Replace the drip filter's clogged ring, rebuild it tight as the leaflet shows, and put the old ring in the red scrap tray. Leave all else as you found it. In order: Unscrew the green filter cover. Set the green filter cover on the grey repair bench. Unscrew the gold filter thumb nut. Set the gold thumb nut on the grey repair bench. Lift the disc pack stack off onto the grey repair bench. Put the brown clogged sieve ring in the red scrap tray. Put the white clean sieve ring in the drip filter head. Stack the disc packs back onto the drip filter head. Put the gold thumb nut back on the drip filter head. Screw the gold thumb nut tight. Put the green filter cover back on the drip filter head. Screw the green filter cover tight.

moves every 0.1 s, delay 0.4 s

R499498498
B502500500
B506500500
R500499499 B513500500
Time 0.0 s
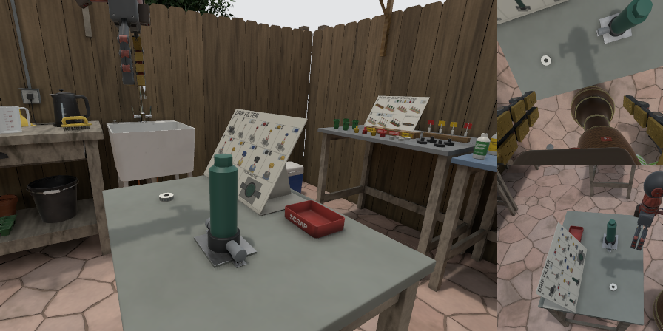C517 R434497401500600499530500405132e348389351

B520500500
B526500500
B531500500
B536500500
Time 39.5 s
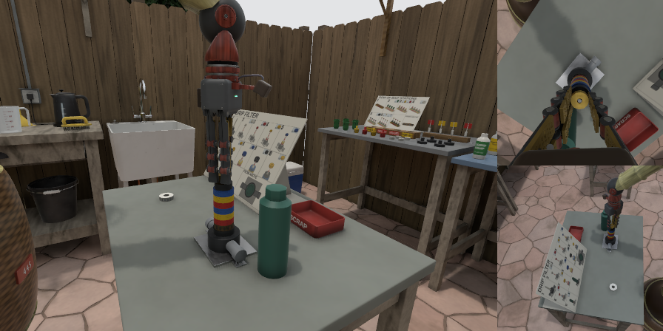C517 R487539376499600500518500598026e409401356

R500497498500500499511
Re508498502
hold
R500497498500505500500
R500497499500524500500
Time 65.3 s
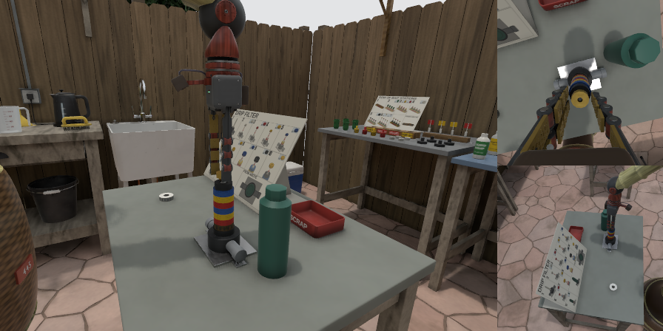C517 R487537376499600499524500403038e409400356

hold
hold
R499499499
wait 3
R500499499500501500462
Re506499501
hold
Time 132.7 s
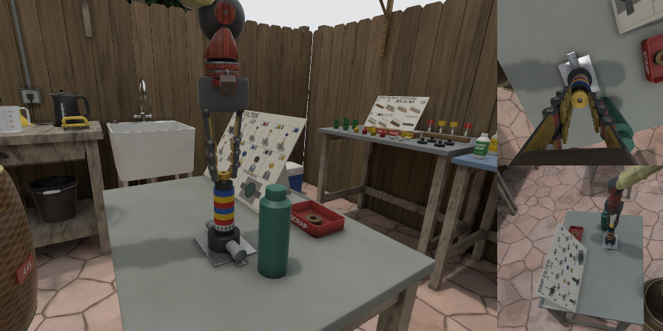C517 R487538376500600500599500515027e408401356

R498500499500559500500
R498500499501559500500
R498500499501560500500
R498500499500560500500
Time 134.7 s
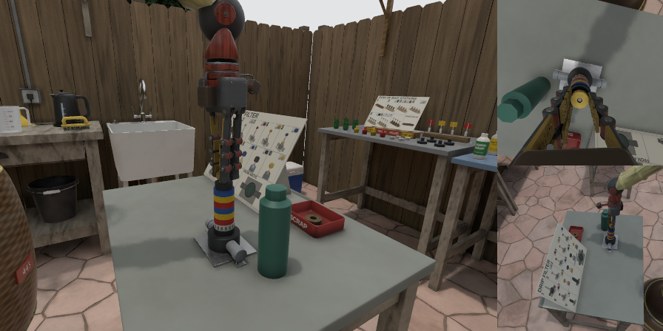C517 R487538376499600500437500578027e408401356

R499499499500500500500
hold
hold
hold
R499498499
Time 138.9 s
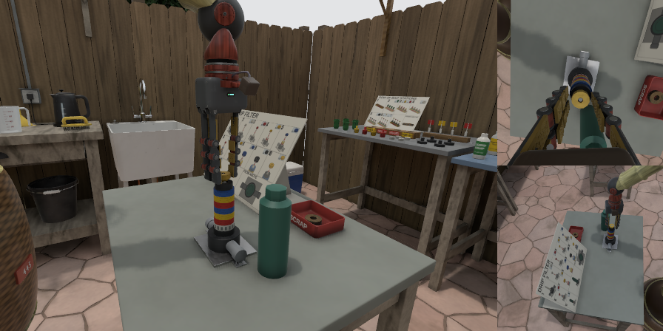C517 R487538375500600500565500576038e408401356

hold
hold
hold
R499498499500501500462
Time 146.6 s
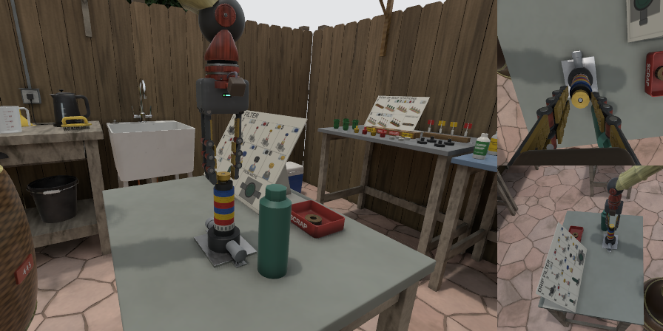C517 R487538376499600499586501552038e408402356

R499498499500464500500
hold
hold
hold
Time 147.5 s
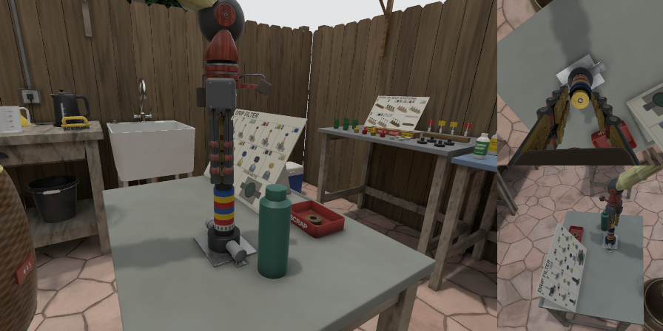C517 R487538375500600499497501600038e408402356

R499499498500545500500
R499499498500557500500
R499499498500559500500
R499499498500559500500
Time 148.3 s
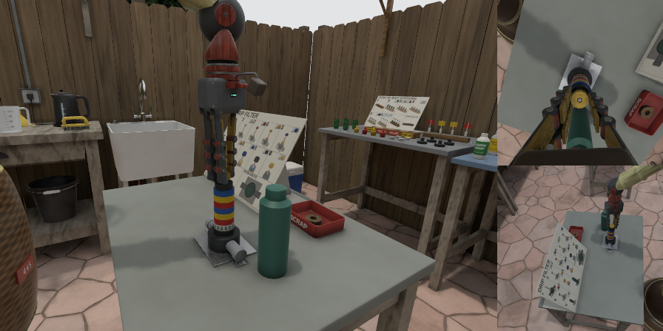C517 R487538376500600500571500570027e408402356

R498499499500559500500
R498499499501559500500
R498499499501560500500
R498499499500560500500
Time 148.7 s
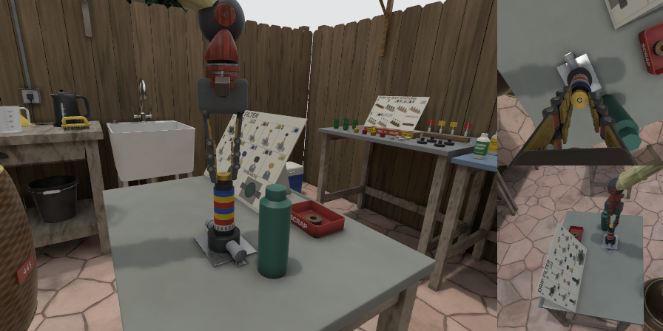C517 R488538376500600500600500504027e408402356

R499499499500559500500
R499500499501559500500
R499500499501559500500
R499500499500560500500
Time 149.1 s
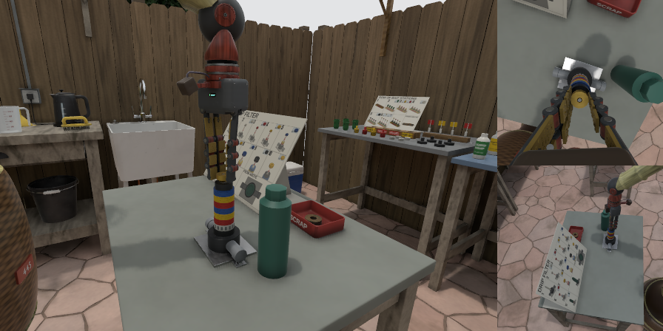C517 R487538375500600500570500429027e408402356

R499500499500560500500
R499500499501559500500
R499500499501559500500
R499500499500559500500
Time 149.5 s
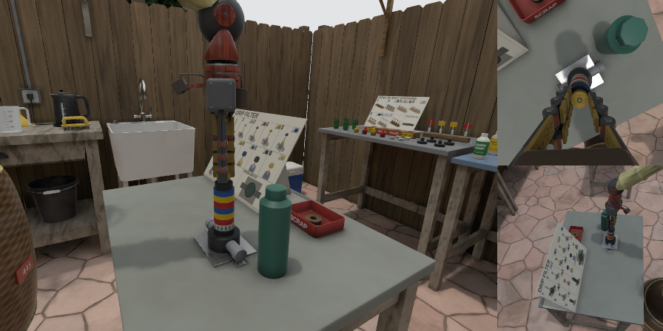C517 R487538375500600500494500400027e408402356

R500500499500560499500
R500500499500560499500
R500500499500559499500
R500500499500559499500
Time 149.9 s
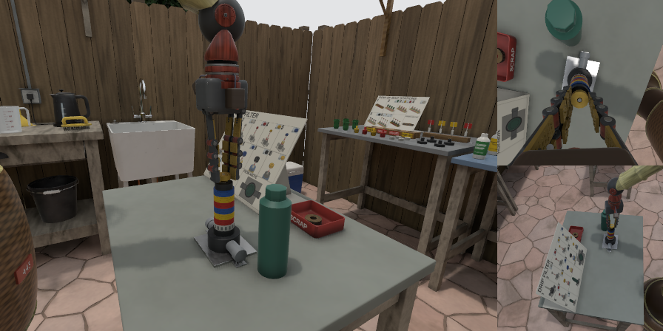C517 R487538375499600500422499437027e408402356

R500500498500559499500
R500500498500560499500
R499500498500556499500
R499500498500536499500
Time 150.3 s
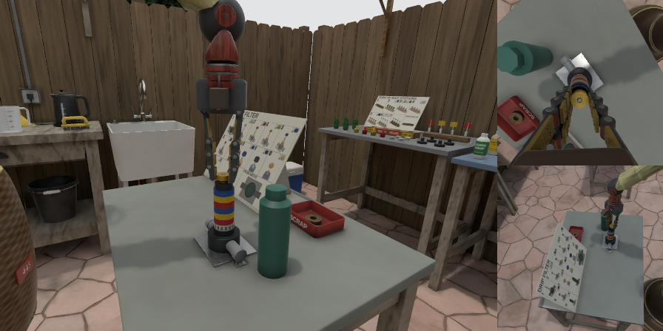C517 R487538376499600499403499526027e408402356

R499500498500515499500
hold
hold
R499498499500500500500
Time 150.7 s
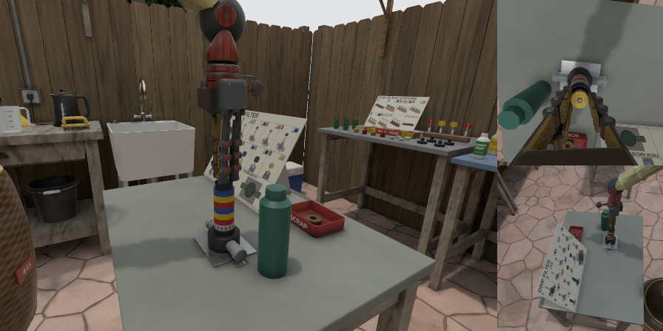C517 R487538376499600500444500583027e408402356

hold
hold
hold
R499499498500499500511
R499500498
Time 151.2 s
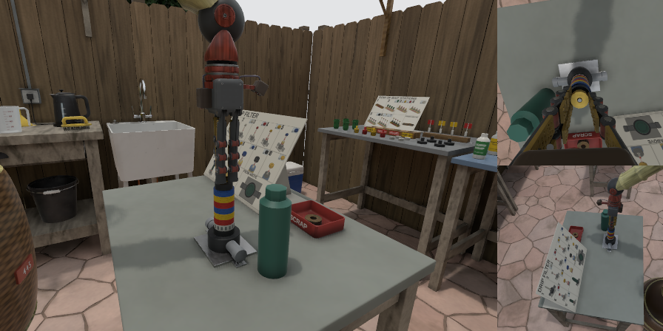C517 R487539376500600500456500590027e408402356

hold
R499500498500496500500
R499500498500476500500
R500499498500455500500
R500498499500443500500
R499498499500441499500
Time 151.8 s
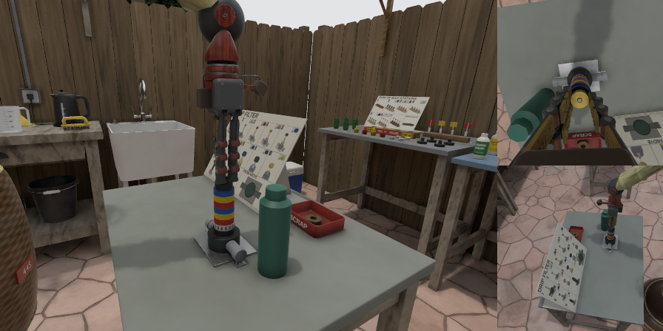C517 R487539376500600500456500590027e408402356

R499498499500441499500
R499498499500441500500
R499498499499441500500
R499499499500441500500
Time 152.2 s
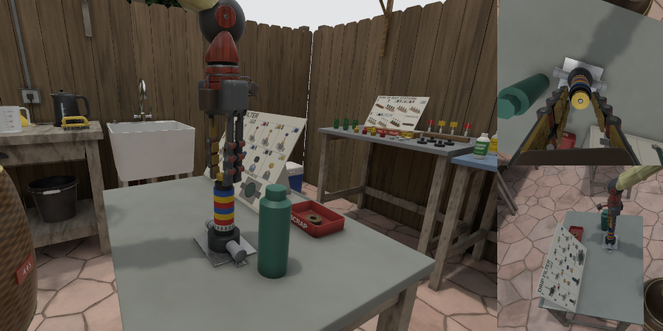C517 R487539375499600500417499556038e408402356

R499498499500441500500
R499498499500441500500
R500498499500440500500
R499499499500440500500
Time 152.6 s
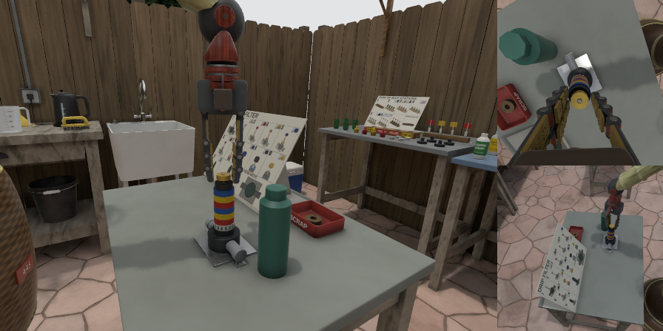C517 R487539375500600500403500476038e408402356

R499499499500441500500
R499498499500441500500
R500498499500441500500
R500498499500445500500
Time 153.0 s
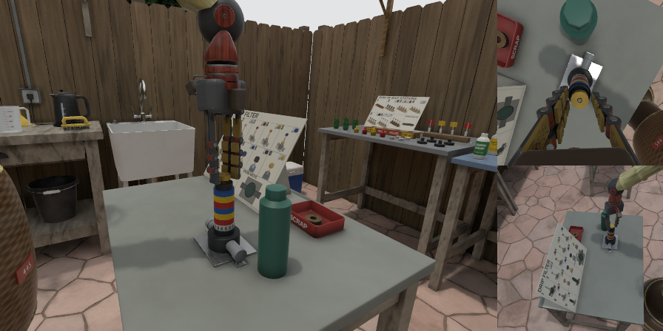C517 R487539375500600500452500412038e408402356

R499499499500464500500
R499498499500485499500
hold
hold
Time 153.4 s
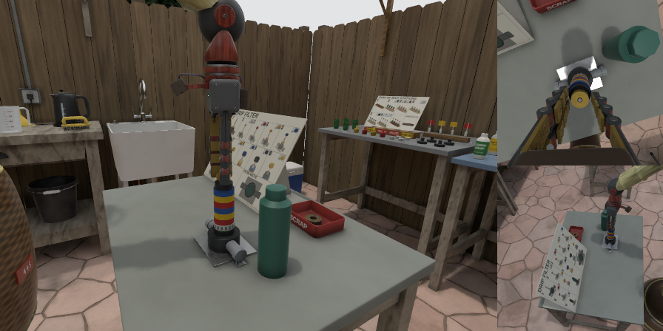C517 R487539375500600500533500406038e408402355

hold
R499499499500501500462
hold
R499499499500500500500
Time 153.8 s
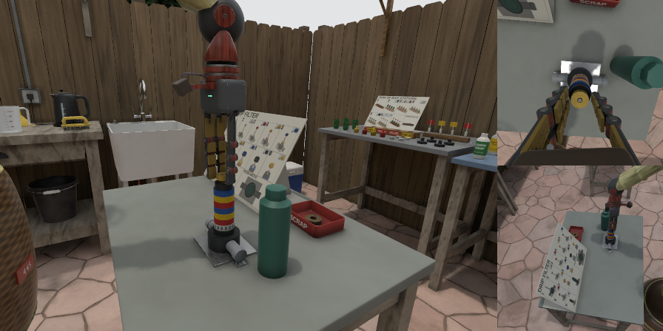C517 R487539375500600500562500421038e408402355

R499498499500503500500
R499498499500519500500
R500498499500537500500
R499499499500547500500
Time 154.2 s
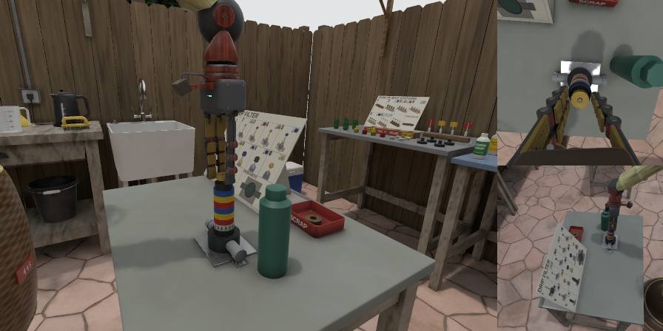C517 R487539375500600500561500421038e408402355

R499499499500549500500
R499499499501549500500
R499499499501549500500
R499499499501549500500
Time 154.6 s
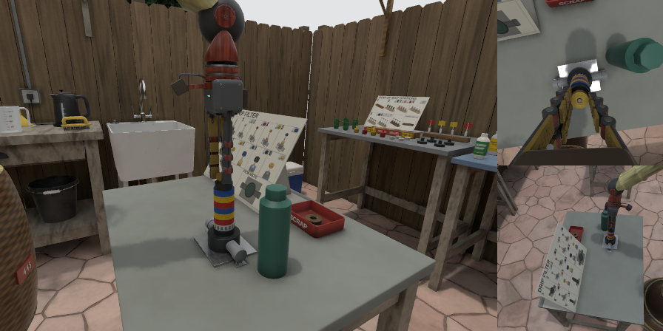C517 R487539375500600500531500405027e408402356

R499499499500548500500
R499499499500539500500
R499499499500528500500
R499499499500522500500
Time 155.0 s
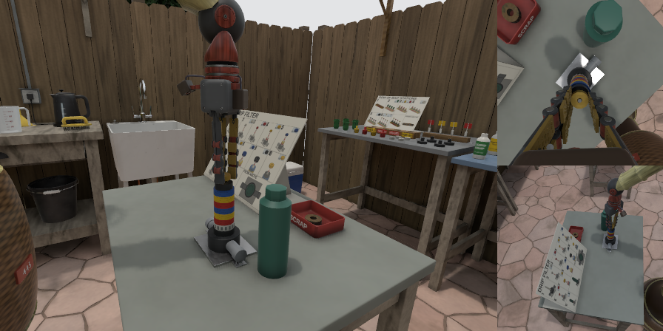C517 R487539375500600500464499407027e408402356

R499499499500522500500
R500499499500522499500
R500499499500521499500
R500499499501516500500
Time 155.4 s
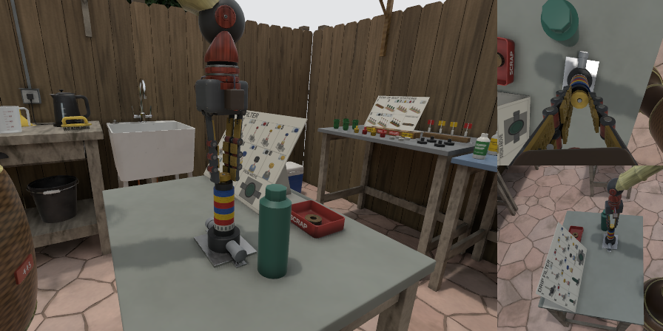C517 R487539375499600499424499436027e408402356

R500499499501511500500
R499499499500500500500
hold
hold
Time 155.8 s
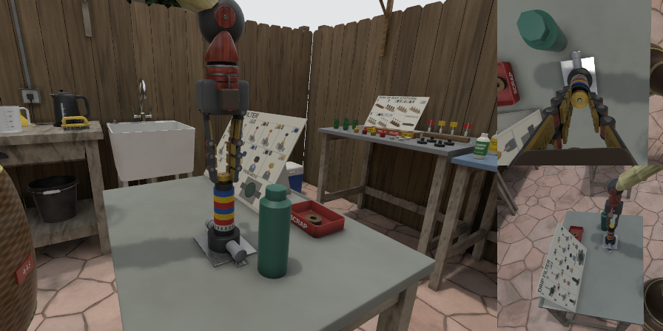C517 R487539375500600500408499461027e408402356

hold
hold
hold
R499498499500503500500
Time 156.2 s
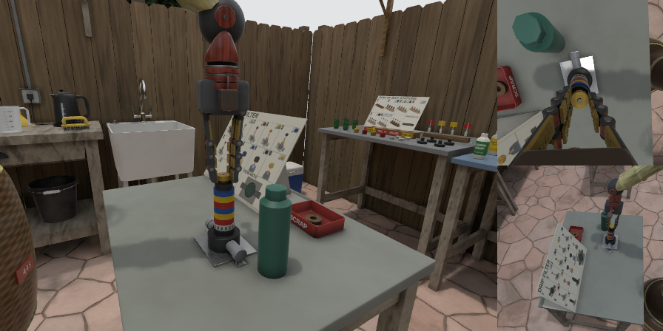C517 R487539375499600500407499462027e408402356

R499498499500507500500
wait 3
R500498499500502500540
R500498499500502500540
R500498499500501500540
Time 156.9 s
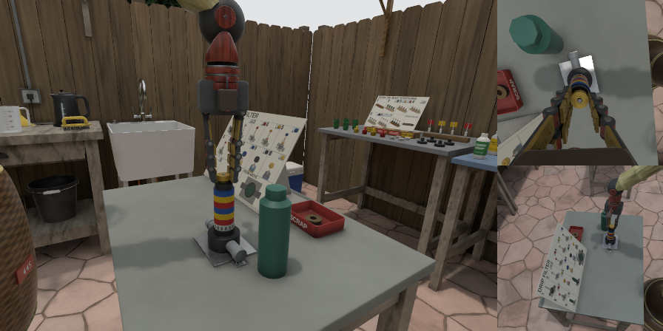C517 R487539376499600500406499467027e408402356

R500498498500501500540
R499499498500501500540
R499497499500500500540
R499489499500494500535
R501478498500486499500
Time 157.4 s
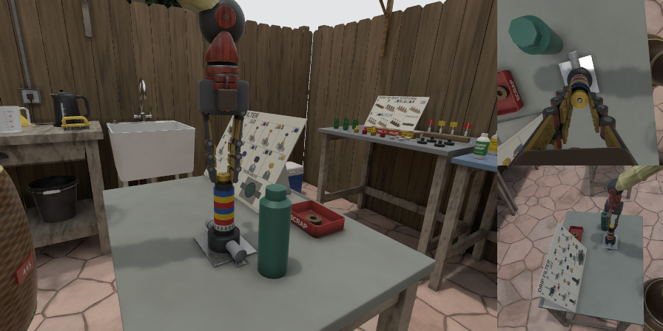C517 R487539376499600500405499468029e408402356

R507468493500471500500
R516465486500457500500
R531471476500450500500
R542482468500449500500
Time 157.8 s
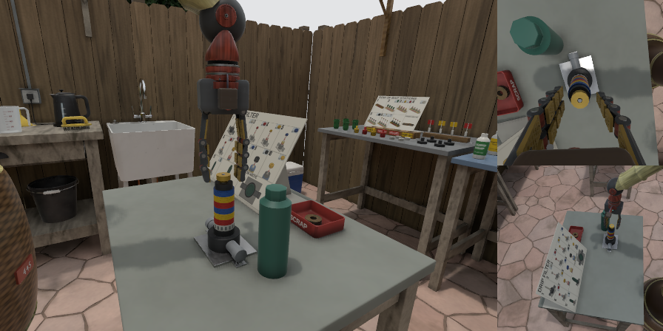C517 R487538375499600499406499466060e408402356

R547495465500449501500
R544504467499451500500
R531511476499460500500
R517512485499472499500
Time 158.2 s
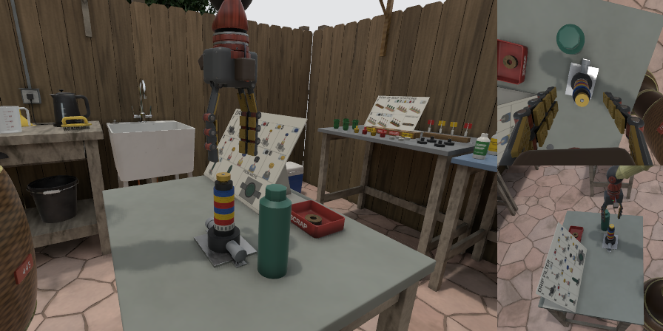C517 R494525371500600500436500423078e406399353

R505507494500486499500
R500501498
hold
R499499500499500499500
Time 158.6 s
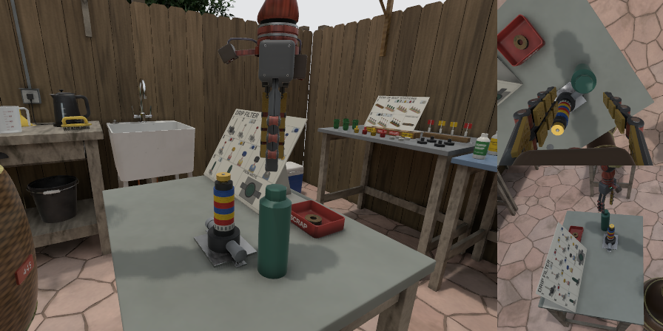C517 R511526358499600500497500400078e419406348

hold
hold
R498507500
R497517500
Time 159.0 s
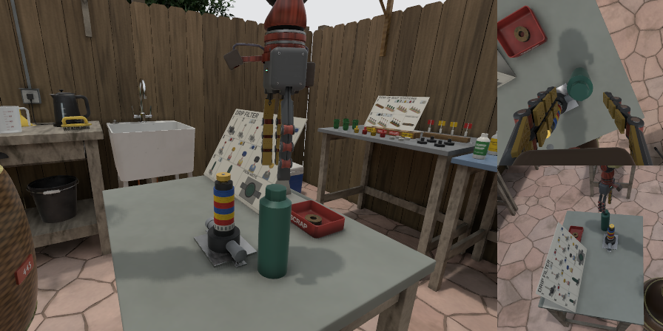C517 R513528356499600500510500400078e421408348

R497530500
R498536500
R499536500
R499532499
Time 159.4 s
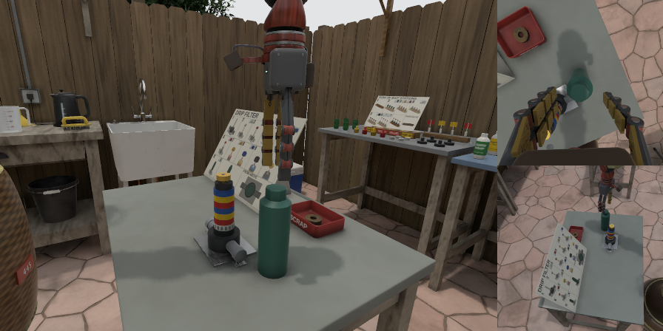C517 R513529356500600499510499401078e421408348

R498526499
R498522499
R499515500
R499510500
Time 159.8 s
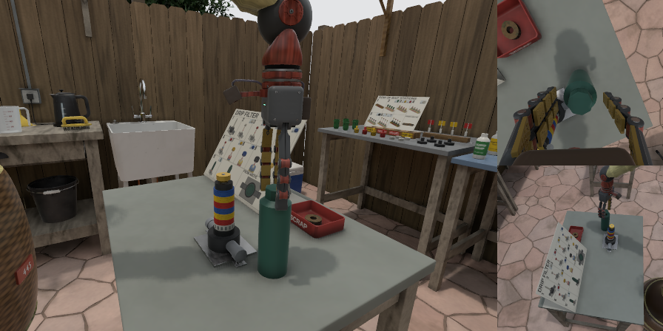C517 R513543357499600499510499400078e426414349

R499504500
hold
hold
hold
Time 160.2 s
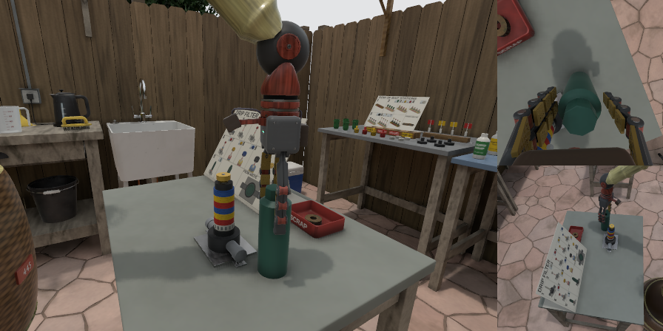C517 R513553356500600499510499401078e430418349

hold
hold
R499499501
hold
hold
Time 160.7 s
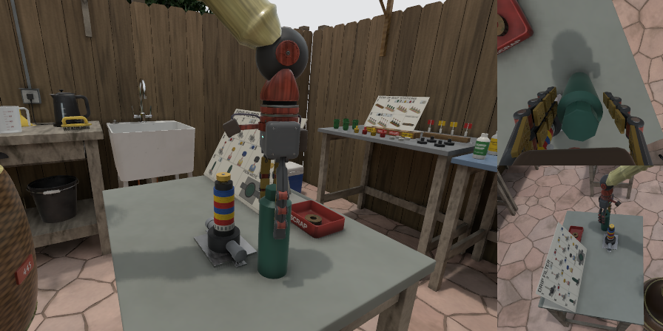C517 R513555356500600499510499401078e430419349

hold
R499498499500500500460
R499498499500500500460
R499498500500500500460
hold
R499498500500500500460
R499498500500500500460
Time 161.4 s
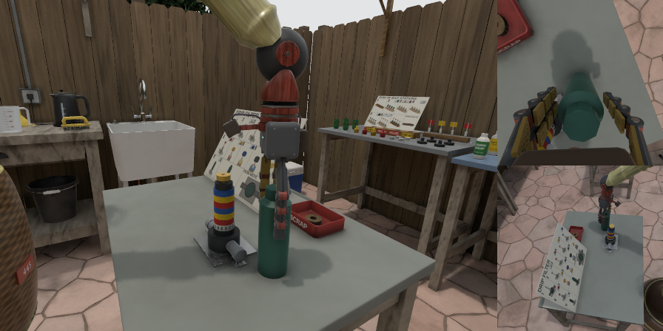C517 R513555357500600499510499401078e430419349

R499498500500500500460
R499498500500500500490
R499498500500500500490
R499498500500500500490
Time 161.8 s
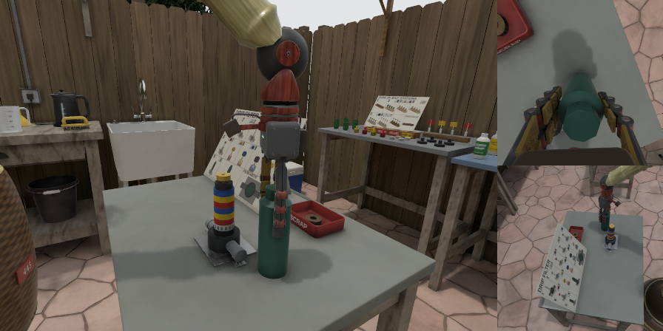C517 R513555357500600499510499401058e430419349

R499495500
R499490499
R499480500500487500500
R498471500500465500500
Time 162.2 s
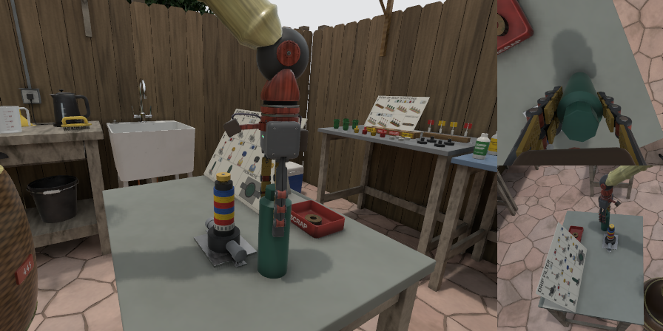C517 R513555357500600499510499400057e430419349

R497461501500447500500
R495456502500441500500
R494453504500440500500
R492453506500440501500
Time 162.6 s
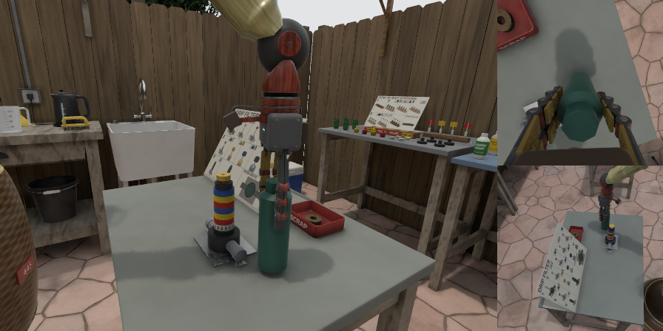C517 R513550357500600499522499402057e429417349

R489453509500440501500
R485455511500440501500
R480458514500440500500
R476461517500440500500
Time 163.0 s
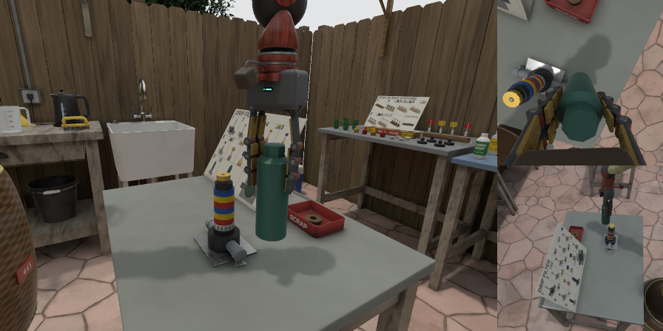C517 R511533358500600500587500450057e421409349

R472467520500440500500
R468474523500440501500
R468485523500440501500
R471495522500440501500
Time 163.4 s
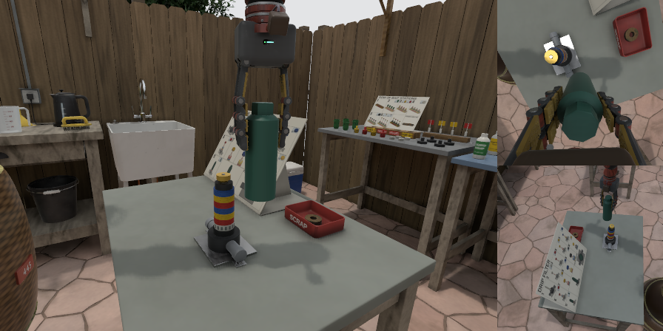C517 R505516363500600500595500532057e411401349

R477503516500450501500
R486507509500467500500
R493506503501483500500
hold
